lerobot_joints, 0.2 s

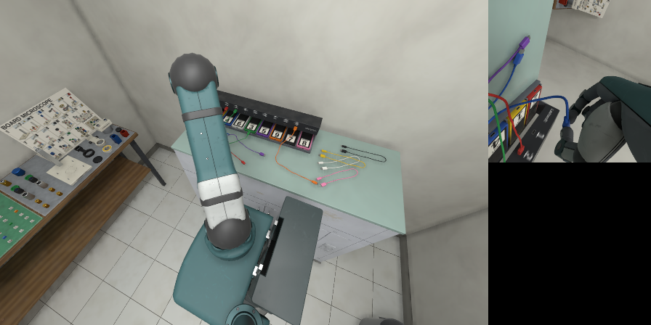R joints 50 38 128 -59 -77, 410 -463 146, 2 -93 -36, 100 2 1, 1, tips 17 34 106, 20 56 108, 6 44 63. Torso joints 863. Base. Head -66 55. Camera -31 107 784, 23 -52 -82, -91 -41 0
{"j1.pos": 50.0, "j2.pos": 38.2, "j3.pos": 127.6, "j4.pos": -59.2, "j5.pos": -76.6, "grip.pos": 1, "thumb_x.pos": 17.3, "thumb_y.pos": 34.4, "thumb_z.pos": 106.2, "index_x.pos": 19.9, "index_y.pos": 56.2, "index_z.pos": 108.3, "middle_x.pos": 6.5, "middle_y.pos": 44.4, "middle_z.pos": 62.7, "t1.pos": 863.1, "forward.pos": 0.0, "left.pos": 0.0, "turn_left.pos": 0.0, "pan.pos": -65.9, "tilt.pos": 55.0}

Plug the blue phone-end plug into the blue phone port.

{"j1.pos": 50.0, "j2.pos": 34.1, "j3.pos": 129.7, "j4.pos": -65.7, "j5.pos": -83.3, "grip.pos": 0, "thumb_x.pos": 20.3, "thumb_y.pos": 49.4, "thumb_z.pos": 97.7, "index_x.pos": 22.0, "index_y.pos": 41.2, "index_z.pos": 98.8, "middle_x.pos": 6.5, "middle_y.pos": 45.3, "middle_z.pos": 62.7, "t1.pos": 863.1, "forward.pos": 0.0, "left.pos": 0.0, "turn_left.pos": 0.0, "pan.pos": -65.9, "tilt.pos": 55.0}
